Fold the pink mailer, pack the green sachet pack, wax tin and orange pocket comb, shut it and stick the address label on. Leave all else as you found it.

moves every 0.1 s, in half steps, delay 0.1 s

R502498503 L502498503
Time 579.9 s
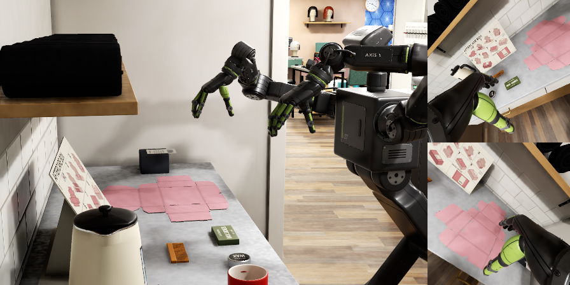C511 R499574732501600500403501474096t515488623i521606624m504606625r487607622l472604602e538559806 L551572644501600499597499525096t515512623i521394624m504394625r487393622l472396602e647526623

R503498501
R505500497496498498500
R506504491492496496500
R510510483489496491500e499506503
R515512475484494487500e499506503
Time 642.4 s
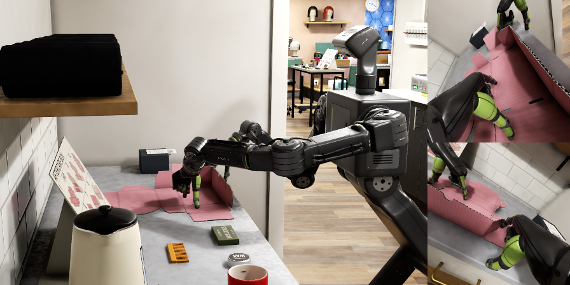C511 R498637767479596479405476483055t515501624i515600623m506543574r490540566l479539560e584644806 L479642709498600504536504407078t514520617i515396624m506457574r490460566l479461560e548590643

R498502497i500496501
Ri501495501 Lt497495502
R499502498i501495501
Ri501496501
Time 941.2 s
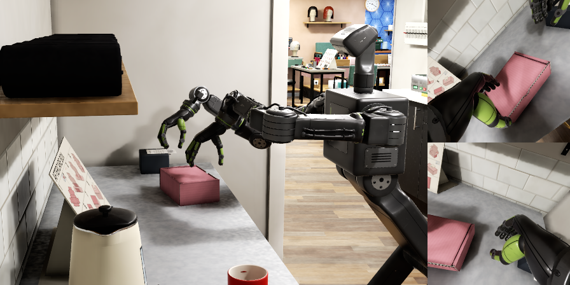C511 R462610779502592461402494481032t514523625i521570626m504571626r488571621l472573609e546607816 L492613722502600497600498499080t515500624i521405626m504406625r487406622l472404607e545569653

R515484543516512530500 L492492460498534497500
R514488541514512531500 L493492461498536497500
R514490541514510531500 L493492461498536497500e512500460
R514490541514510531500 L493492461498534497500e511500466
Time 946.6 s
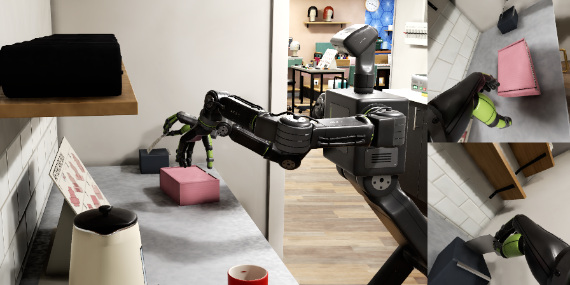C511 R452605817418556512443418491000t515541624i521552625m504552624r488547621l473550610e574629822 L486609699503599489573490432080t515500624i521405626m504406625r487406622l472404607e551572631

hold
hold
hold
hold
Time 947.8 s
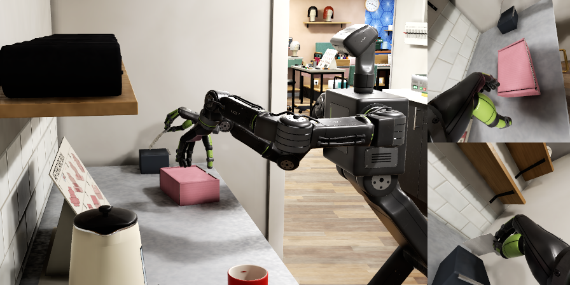C511 R455601809418556510443418489000t515541623i521552625m503552624r488547621l473550610e573631819 L486609699503599489573490432080t515500624i521405626m504406625r487406622l472404607e551572631

R530498409500492500500
R530498409500492500500
R530496409500492500500
R530496409500492500500
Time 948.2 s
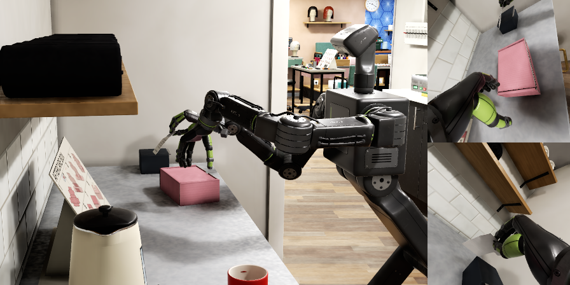C511 R462601789417556506444418487000t515541623i521552625m503552624r488547621l473550610e573638809 L486609699503599489573490432080t515500624i521405626m504406625r487406622l472404607e551572632

R530496409500494500500
R530496409500494500500
R530496409500492500500
R528498410500492500500
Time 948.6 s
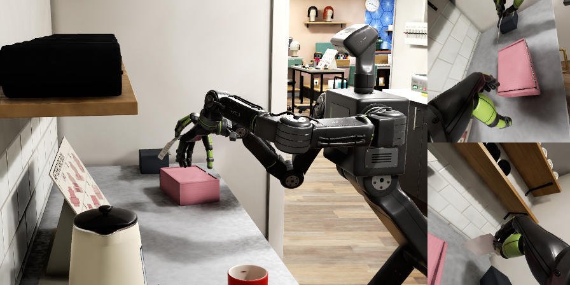C511 R468600769417556502444418484000t515541623i521552625m503552624r488547621l473550610e573643797 L486609699503599489573490432080t515500624i521405626m504406625r487406622l472404607e551572632

R528498410500492500500t502509497i499493498m501495497
R528498410500492500500e499510450
R530500412500492500500e496502469
R528504420500494500500e494498487 L501500504
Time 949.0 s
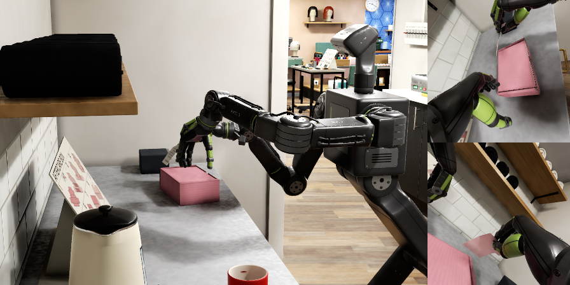C511 R474600749417556497445418481000t515541623i521552625m504552624r488547621l473550610e573646785 L486609699503599489573490432080t515500624i521405626m504406625r487406622l472404607e551572632

R522524447500496500500e505502504 L494506531
R515542475500496500500e524510510 L487512559
R518548498502498496500e535512512 L486514575
R523542509503500493500 L486514575498500501500
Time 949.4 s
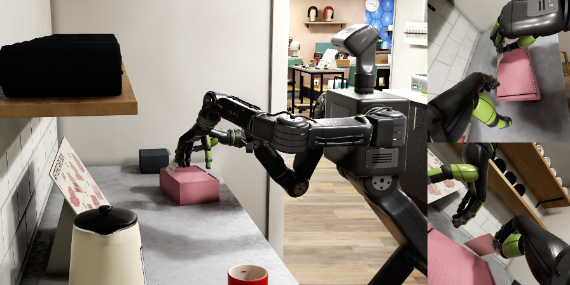C511 R479605737417556494446419479000t515541623i521552625m504551624r488547621l473550610e575647785 L485611705503599489573490432080t515500624i521405626m504406625r487406622l472404607e549572637

R523538509502500492500 L487518567
R519538506505500489500 L491522557
R514534503505500489500 L496528537
R507528500505500489500 L502532518
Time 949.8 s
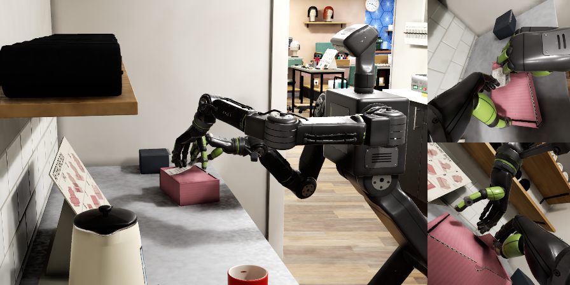C511 R483615739421561496441423477000t515541623i521552625m504551624r488547621l473550610e582649787 L481615720503599488573489432080t515500624i521405626m504406625r487406622l472404607e545573651

R503516498 L503526505
L503518501
R502500499m500497499r501498499 L502516499
L503518498
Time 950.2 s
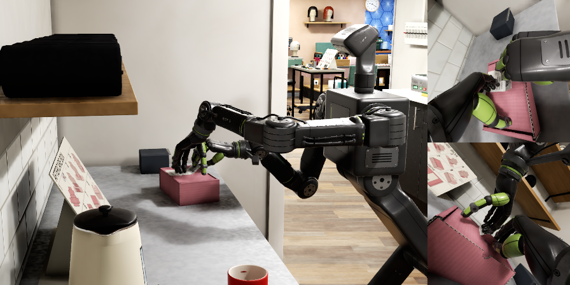C511 R484619739424565497437426475000t516540624i521551625m504551623r487548621l473550610e583649788 L481621723503599488573490432079t515500624i521406626m504406625r487406622l472404607e545576653

L503518498
Li500498499
hold
L504516495m500498500
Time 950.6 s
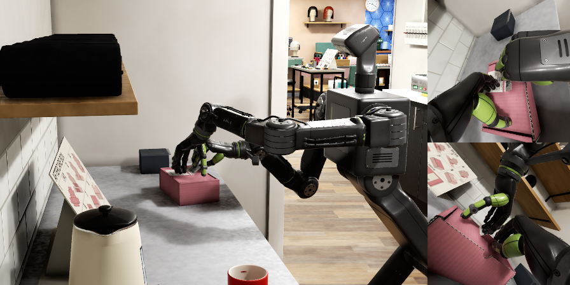C511 R484620739424565497438426475000t516539624i521551625m504551624r488549622l473550610e583649788 L481621723501600490573493432078t515500624i521407625m504407625r487406622l472404607e545577652

Li501497500e499496503
Rt500511496i500495498m500498499r501496498
Li501497500
L503516498m500498501
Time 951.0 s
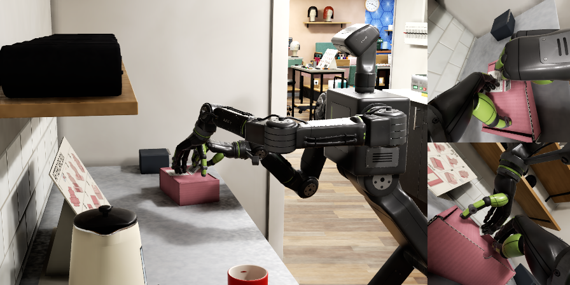C511 R484619739424565497438426475000t516539624i521551625m504551624r488549622l473550610e583649788 L481621723501600490573493432079t515500624i521407625m504406625r487406622l472404607e545576652

L503518498i500497500
Li500496500
Ri499496498 L503520498
Lm500497501
Rr501495497
Rm500499499 Li500495500
Rt500508498i500497499r500497498
R499494498t500503499i500499500m500499500r500499500 Li501494499m500496501
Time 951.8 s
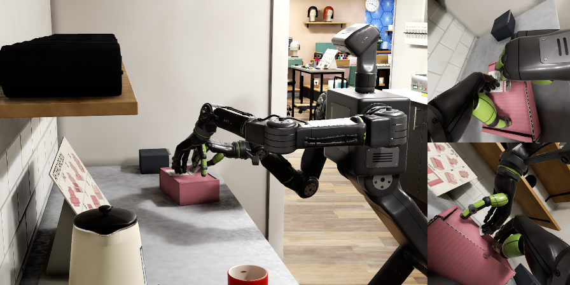C511 R484620739424565497438426475000t516539624i521551625m504551624r488549621l473550610e583649788 L481621723500600491573493432078t515500624i521407626m504407625r487406622l472404607e545577652

R496492498t500499500i500501500m500501500r500501500l500501500
R496492498t500497500i500503500m500503500r500503500l500504500
R496494498t500496500i500506500m500506500r500504500l500505500 Li500497499
R497496499t500493499i500509500m500509501r500508500l500514500 Lm500495501
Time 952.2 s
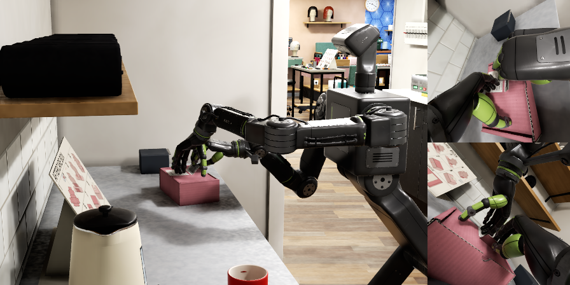C511 R483618738424565497438426475000t515537624i521552625m504552623r488550621l473552609e582648788 L481621723500600491573493432080t515500624i522403625m504407625r487406622l472404607e545577652

R500498500t500493499m500508501r500508500l498510500 Li499500500
R505498504t500494500i500505501r500509500l500507500 Li500501500m500494501
R511496505m500502501 Li500502500
R513494505t499499500 Li500503501
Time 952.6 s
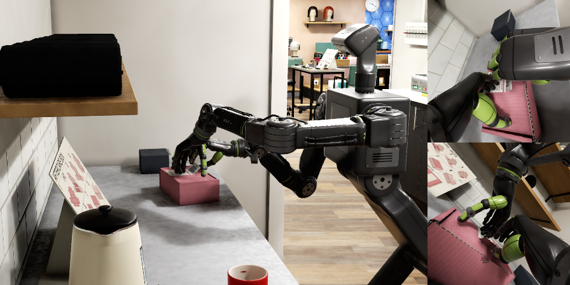C511 R483618738424565497438426475018t516528624i521561625m504561624r488560621l472564610e582648788 L481621723500600490573493432081t515500624i521402625m504407625r487406622l472404607e545577652

R518494505t498501500 Lm500493502
R524492508t497501499 Li499504501m500492502
R528492510t497502499
R530492511t496502499 Li499503500
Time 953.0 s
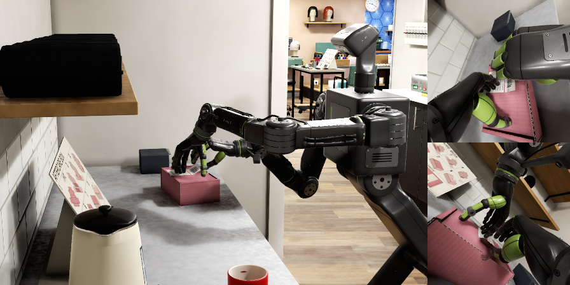C511 R486618739424565497438426475019t517528625i521562626m504562625r488563621l473564610e584649789 L481621724500600491573494432080t515500624i522404625m505406625r487406622l472404607e545577652

R530490511
R522490507t495502499 Li499502500
Lm497495501
hold
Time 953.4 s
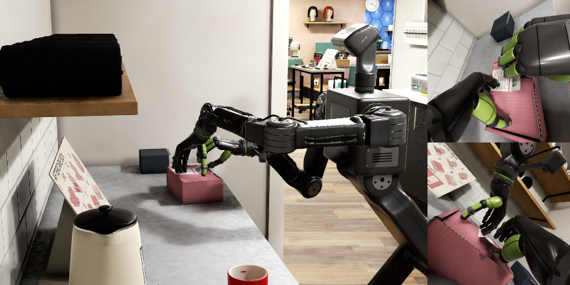C511 R490618741424565497438426475018t516529624i521562626m504562625r488563621l473564610e587649790 L481621724500600491572494431080t515500624i521407625m506404625r487406622l472404607e545577652

Rt500502500 Lm496497501
Rt502501501 Li500500501m496498502
Lm496499502
R496502498 Li501500500
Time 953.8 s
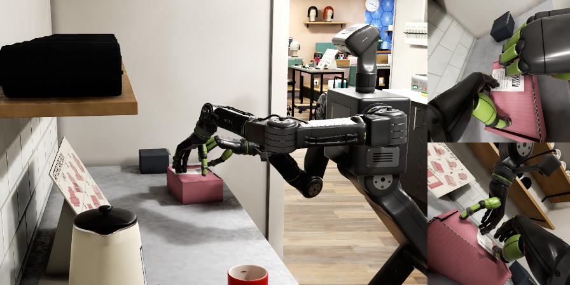C511 R491617742424565497438426475016t514531624i521562626m504562625r488563621l473564610e587649791 L481621724500600491572494431081t515500624i520407625m505403625r487406622l472404607e545577652

R494504499t501500500 Li502499500m496500502
R494502499
Lm497501501
Li500500499
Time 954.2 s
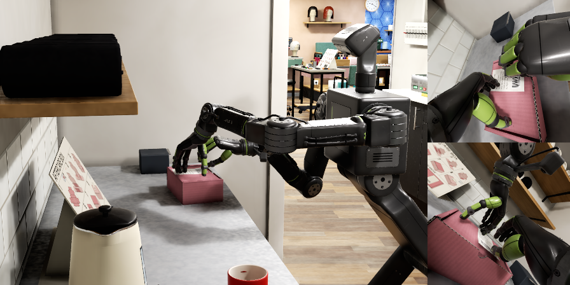C511 R491617742424565497438426475016t515531624i521562626m504562625r488563621l473564610e587649791 L481621724500600491572494431081t515500624i521406626m504403625r487406622l472404607e545577652

hold
R498498504 Lm497501501
R499484534501508494500 Lm498502502
R499468569504518488500
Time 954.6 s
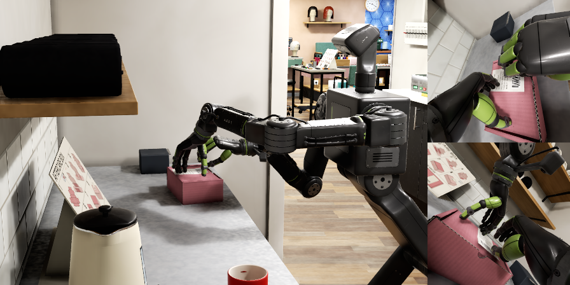C511 R490617742424565497438426475016t515531624i521562626m504562625r488563621l473564610e587649791 L481621725500600491572494431081t515500624i521406625m504404625r487406622l472404607e545577652

R486462582504518485500e450478534
R470464581504514485500e440470543 L502518489m498503502
R450468573504506485500e436462544 L507502500493504493500
R437468567505500487500 L515486511493510493500
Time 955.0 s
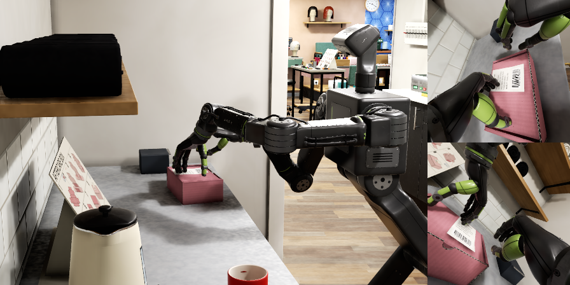C511 R486610761432573508427434481016t515531624i521562626m504562625r488563621l473564610e574642800 L482621725500600490572493431081t515500624i521406625m503403625r487406622l472404607e545576653

R433468565505496487500 L531482520497510495500m500504501
R436468563503496486500 L547480523499506498500m501502500
R437464564504496488500 L559486523499504498500m502500499
R441468559504496488500 L557494519
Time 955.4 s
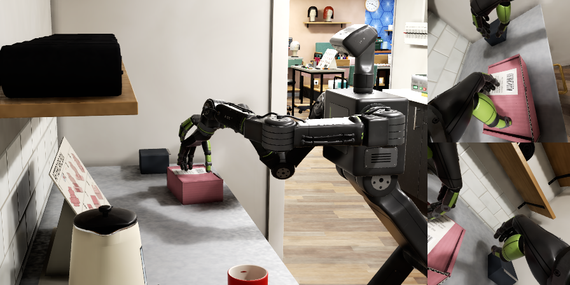C511 R471604776441580509421444477016t515531624i521562626m504562625r488563621l473564610e561630809 L488618729502599488567490427079t515500624i521406625m502407627r487406622l472404607e545575653

R464480536 L542506515m501498499
R490492510 L526516509
L514520503
L506520498e500504500
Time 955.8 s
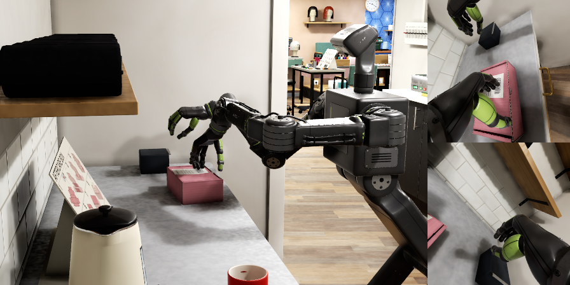C511 R464601783444583509419448475016t515531624i521562626m504562625r488563621l473564610e558626811 L496620732502599488567490426080t515500624i521406625m504406626r487406622l472404607e545576652

Le499502503
hold
L503508498i500500501m501500501
hold
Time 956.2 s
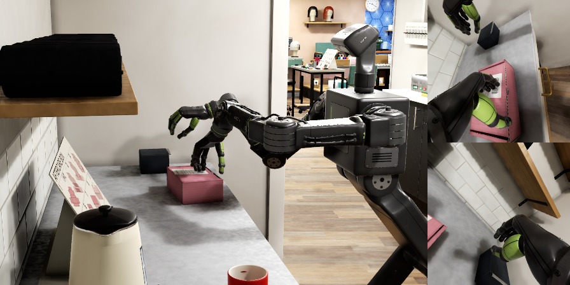C511 R464601782444582509419447475016t515531624i521562626m504562625r488563621l473564610e558626811 L496621733501599489567491426079t515500624i521406625m503406625r487406622l472404607e545576651

hold
R502498499
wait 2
R504498499
R504496499 Lm501499500
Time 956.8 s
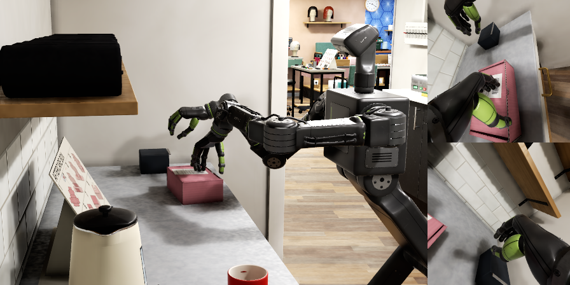C511 R464601782444582509419447475016t515531624i521562626m504562625r488563621l473564610e558626811 L496621733501599489567491426079t515500624i521406626m504406625r487406622l472404607e545576651

R504496499 Li500499499
hold
Li500499499
Lm501499501
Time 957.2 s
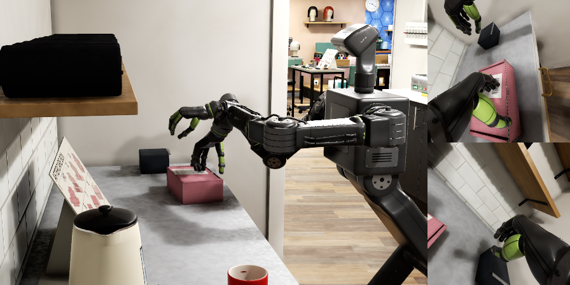C511 R465601783444582509419447475016t515531624i521562626m504562625r488563621l473564610e558626811 L496621733501599489567491426079t515500624i521406625m504406625r487406622l472404607e545576651

Rt500491500i500509500m500510500r500509500l500509500 L504492495t500508500i500491500m501491501r500492500l500494497
Rt500479500i500521500m500521500r500521500l498521500 L506456491498498497500t500512499i500485498m501486500r500491500l500492496
Rt500469500i500531500m500526501r500529501l497528498 L510428476500494500500i500491499m501486500r500492500l500493496
Rt500467499i500534498m500530501r500528501l500525494 L521440442503490501500m499495500r500494500
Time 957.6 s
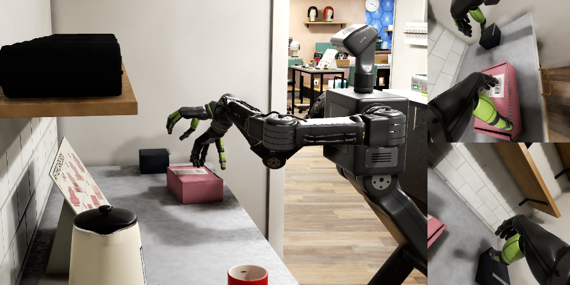C511 R464601783444582509419447475056t515511625i521583626m504582626r488584622l471586610e558626811 L497614731502599489569490428096t515511623i521393623m505392625r487397622l472397603e545572649

Rm500524499r500520500l502515494 L529464415503484501500m499501500e522482419
Rt500488498r500511499l502508496 L531478404504482502500i500501501e530490412
Rr500507499 L532482405506482501500e535496416
Rl499506497 L532486408506482501500e542498416
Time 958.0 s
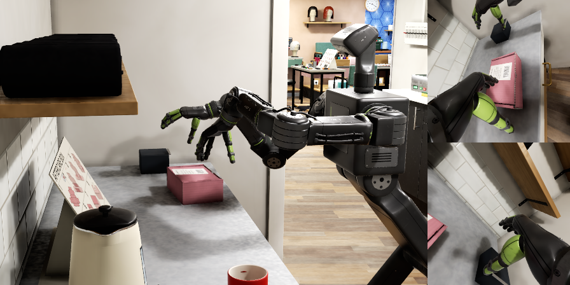C511 R465601782444582509419447475096t515488623i521606624m504605625r488604622l473600605e558626811 L502608714501600492576494436096t515512623i521394624m504393625r487393622l473398604e550570635

L532486408506480501500
L531484406504482499500
L532484405503482501500
L532484405504482502500
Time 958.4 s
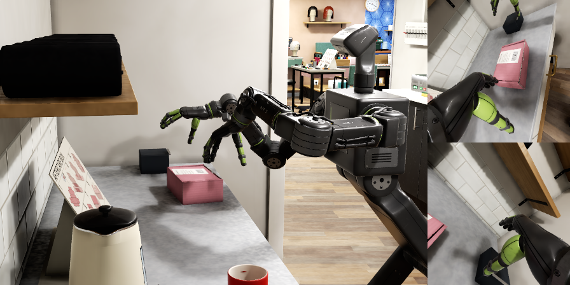C511 R465601783444582509419447475096t515488623i521606624m504606625r488607622l472604602e558626812 L509605694501600496585497447096t515512623i521394624m504393625r487393622l473398604e560570617

L531486406506482501500
L531486406506480501500
L526488421503484501500
L516492460
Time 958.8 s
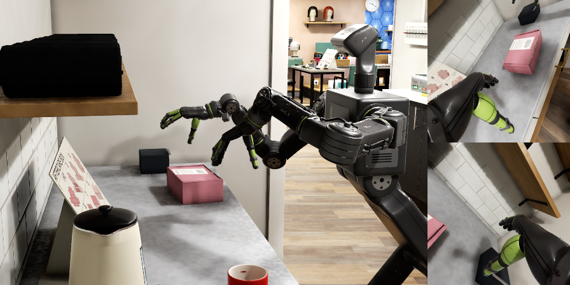C511 R465601782444582509419447475096t515488623i521606624m504606625r488607622l472604602e558626812 L516602673500600500592500460096t515512623i521394624m504393625r487393622l473398604e576571601

hold
hold
hold
hold
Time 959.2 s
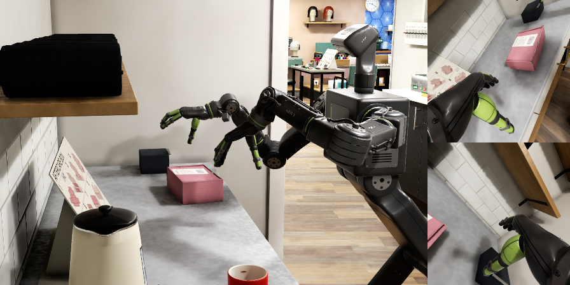C511 R464601782444582509419447475096t515488623i521606624m504606625r488607622l472604602e558626811 L517602671500600500592500461096t515512623i521394624m504393625r487393622l473398604e580572599

hold
R504496499
hold
R503496501
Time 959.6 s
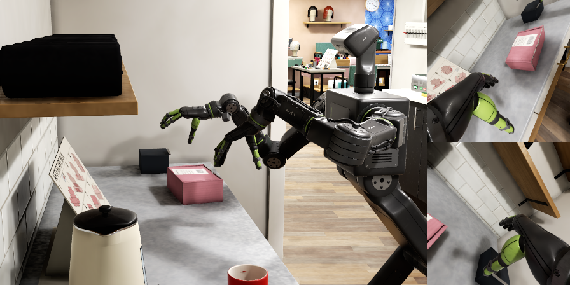C511 R465601782444582509419447475096t515488623i521606624m504606625r488607622l472604602e558626812 L517602671500600500592500461096t515512623i521394624m504393625r487393622l473398604e580572599

hold
hold
hold
hold
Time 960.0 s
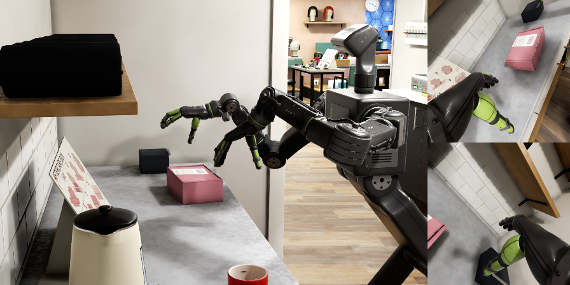C511 R465601782444582509419447475096t515488623i521606624m504606625r488607622l472604602e558626812 L517602671500600500592500461096t515512623i521394624m504393625r487393622l473398604e580572599

hold
hold
hold
hold
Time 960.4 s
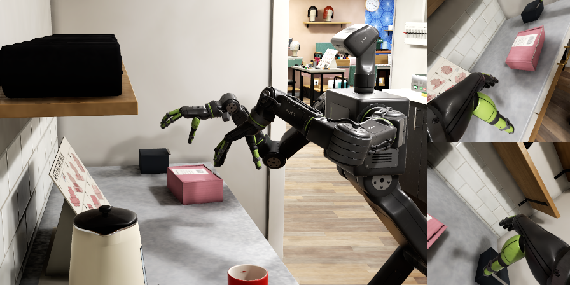C511 R465601782444582509419447475096t515488623i521606624m504606625r488607622l472604602e558626812 L517602671500600500592500461096t515512623i521394624m504393625r487393622l473398604e580572599

done
